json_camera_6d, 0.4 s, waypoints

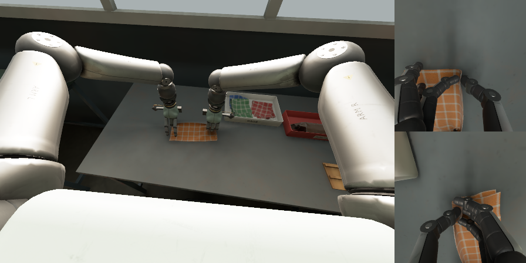R 84 -27 741, 0 55 84, -13 83 -54, 0, tips 0 -7 144, 23 -3 145, 0 10 148, -23 0 145. L -130 -51 756, 0 55 84, 13 -83 54, 0, tips 0 9 145, 23 -78 145, 0 -9 146, -23 -78 145. Base. Head 5 56. Camera 1444, 0 -55 -83
{"right": {"position": [0.084, -0.027, 0.741], "rotation": [0.991, 0.111, -0.075, -0.134, 0.831, -0.541], "gripper": 0.000, "thumb": [0.000, -0.007, 0.144], "index": [0.023, -0.003, 0.145], "middle": [0.000, 0.010, 0.148], "ring": [-0.023, 0.000, 0.145]}, "left": {"position": [-0.130, -0.051, 0.756], "rotation": [-0.992, -0.106, 0.073, 0.129, -0.831, 0.541], "gripper": 0.000, "thumb": [0.000, 0.009, 0.145], "index": [0.023, -0.078, 0.145], "middle": [0.000, -0.009, 0.146], "ring": [-0.023, -0.078, 0.145]}, "base": [0.000, 0.000, 0.000], "head": [0.086, 0.978]}

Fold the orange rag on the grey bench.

{"right": {"position": [0.085, -0.029, 0.742], "rotation": [0.991, 0.111, -0.075, -0.134, 0.830, -0.541], "gripper": 0.022, "thumb": [0.000, -0.025, 0.145], "index": [0.023, 0.018, 0.147], "middle": [0.000, 0.025, 0.147], "ring": [-0.023, 0.023, 0.147]}, "left": {"position": [-0.130, -0.055, 0.758], "rotation": [-0.992, -0.106, 0.073, 0.129, -0.831, 0.541], "gripper": 0.010, "thumb": [0.000, 0.020, 0.145], "index": [0.023, -0.099, 0.133], "middle": [0.000, -0.018, 0.146], "ring": [-0.023, -0.097, 0.134]}, "base": [0.000, 0.000, 0.000], "head": [0.086, 0.978]}
